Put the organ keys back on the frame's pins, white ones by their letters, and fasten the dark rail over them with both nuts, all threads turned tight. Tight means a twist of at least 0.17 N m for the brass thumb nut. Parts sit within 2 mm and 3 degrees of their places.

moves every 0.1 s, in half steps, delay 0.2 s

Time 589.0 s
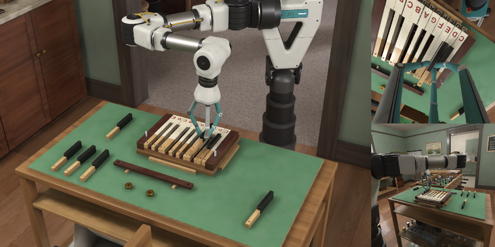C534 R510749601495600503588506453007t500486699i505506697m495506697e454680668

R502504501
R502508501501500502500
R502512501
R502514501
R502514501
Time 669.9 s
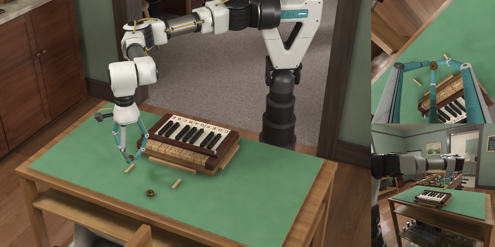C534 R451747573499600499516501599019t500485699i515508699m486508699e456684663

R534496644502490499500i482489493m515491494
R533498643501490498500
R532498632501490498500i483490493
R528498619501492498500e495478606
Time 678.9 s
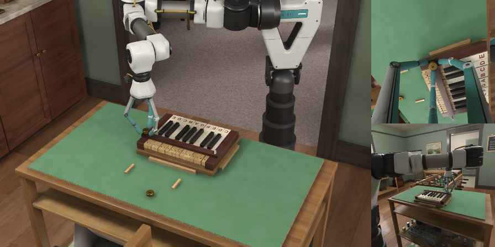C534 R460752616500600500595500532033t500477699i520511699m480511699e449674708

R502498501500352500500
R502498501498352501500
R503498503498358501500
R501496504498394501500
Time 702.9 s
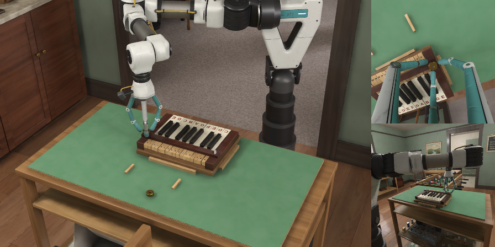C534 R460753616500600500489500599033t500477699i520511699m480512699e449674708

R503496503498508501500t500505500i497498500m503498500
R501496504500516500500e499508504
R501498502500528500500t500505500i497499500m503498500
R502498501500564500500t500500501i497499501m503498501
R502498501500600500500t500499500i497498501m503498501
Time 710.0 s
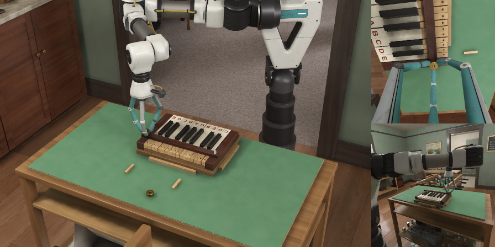C534 R459753616501600500410501457019t500485699i515507699m488509699e449674708

R502496499500544500500i475493491m515485493
R502496499500538500500i475494491m514485493
R502496499498530501500
R502496499498522501500i474495491m513483493
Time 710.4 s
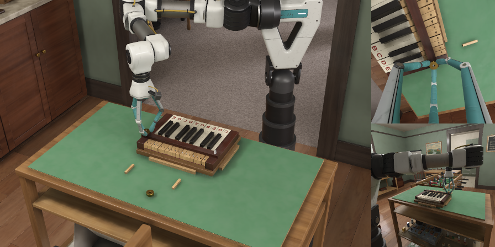C534 R460753617501600500402501480018t500485699i516506700m489509699e449673708

R501496502501518502500t500516494i475496491m515482492
R501496504501516502500
R501496504500518500500i475498491m515480491
R501496504500526500500e499508504
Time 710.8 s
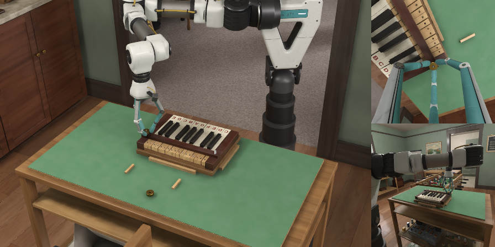C534 R460753616501600500400501494018t500485699i515505699m488510699e449673708

R501496504500532500500i475499492m514479492
R501496504500532500500i474500491m513478491
R501496504500526500500
R501496504500522500500i473502491m513477491
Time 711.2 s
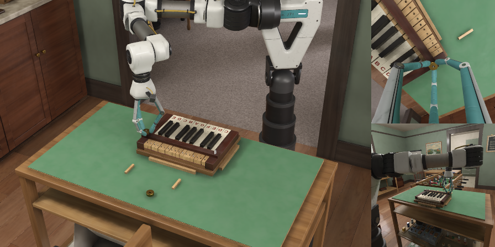C534 R460753616501600500400501505017t500486699i515504699m488511699e449674708

R499496504500518500500
R499496504500518500500t501515495i473503491m513476491
R499496504500518500500
R499496504500518500500
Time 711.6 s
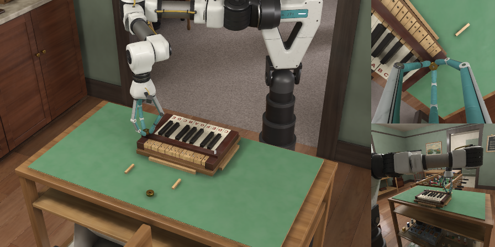C534 R460753616501600500402501518017t500486698i514504699m488511699e449674708

R503496503500498500500
hold
hold
R501496504
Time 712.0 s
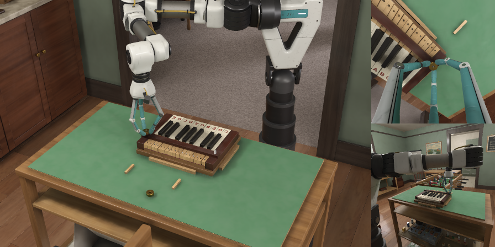C534 R460753616501600500403501525017t500486698i514504699m488511699e449674708

hold
R501496504500500500500t501511497i483496495m511482494
R501496504500496500500t500504499i493501498m504494498
R501496504500490500500t500499500i500501500m500501500
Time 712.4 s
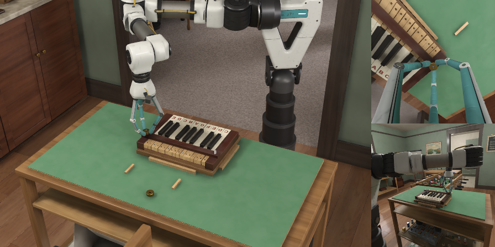C534 R460753616501600500402501520017t500486698i514504699m487510699e449674708

R503498503500484500500i501502500m499501500
R503498503500478500500t500499500i501502500m498500500
R502498501498474501500t500498500i501502500m497501500
R502498501498474501500t500495500i504504500m495502500
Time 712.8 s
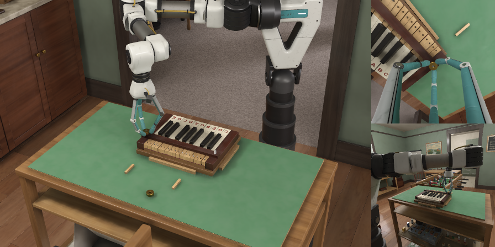C534 R460753616501600500401501515022t500484699i517505699m486512699e449674708

R502496501500480500500t500494500i504505500m496501500
R502496501500488500500m497500500
Ri501503500m498499500
hold
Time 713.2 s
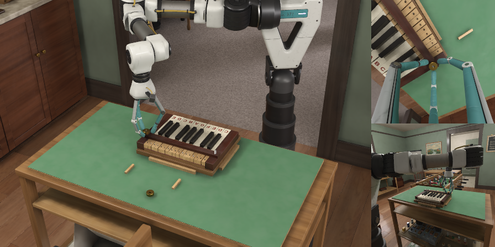C534 R460753616501600500400501502032t500478699i520510699m481513699e449674708

hold
R502476501t500498500i501501500m498501500
R503458495500496500500
R505456463500486500500
R509468428501472502500
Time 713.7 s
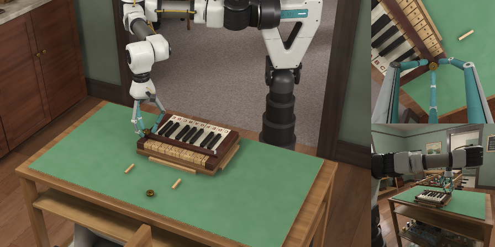C534 R460752616501600500400501501035t500476699i521512699m479512699e449674708

R512482396501462502500
R513492379501456502500
R514494374500452500500
R515496372498452501500
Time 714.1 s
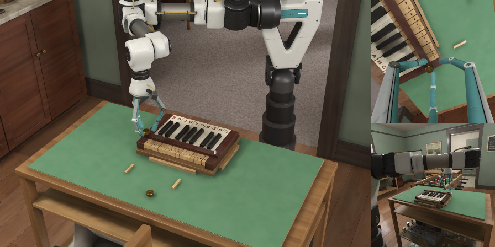C534 R460747607501600500401501490038t500475699i522512699m478513699e448676699

R517496369498452501500
R515498370499452502500e536522372
R515496370499450502500e544520371
R515496370499450502500e553518373
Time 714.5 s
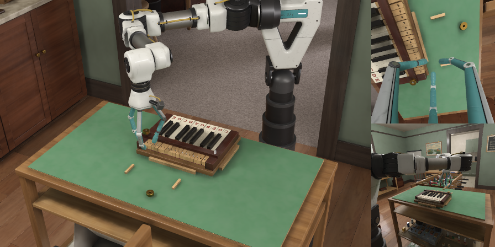C534 R462747587501600500406501465038t500475699i522512699m478513699e451682679

R516504374499450502500e560516375
R515516378499452502500
R511538400499456502500
R509554426499460502500
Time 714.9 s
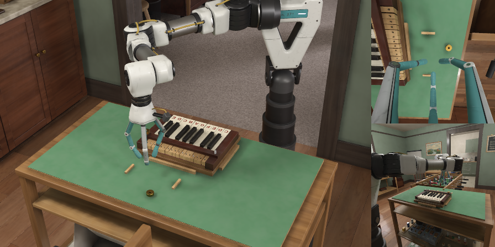C534 R464747567501600501419501442038t500475699i522512699m478513699e458685658

R506562458496470501500
R505558482
R503542495498490501500
R502526499
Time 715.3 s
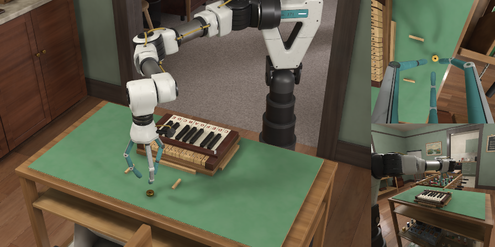C534 R465754553500600501434501425038t500475699i522512699m478513699e467688645

hold
hold
hold
hold
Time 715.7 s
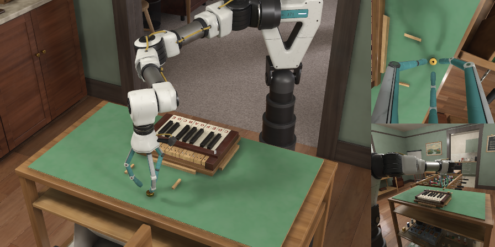C534 R465760552500600500437500422038t500475699i522512699m478513699e467690644

R503516503
R505532503498500501500t500499500
R505540503t500504499i494497498m505496498
R505536503t500501500i498499500m501499500
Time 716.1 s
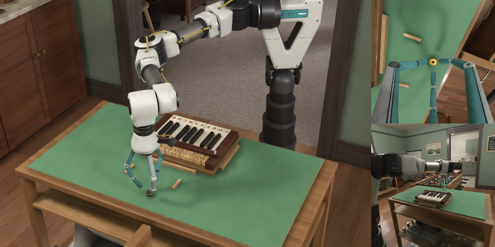C534 R465762552500600500437500422038t500475699i522512699m478513699e467690645

R503524503t500503501i497499501m503498501
R503514503t500500501i500500501m500500501
Rt500507499i492495498m508495498
Rt500502499i498499499m502499499
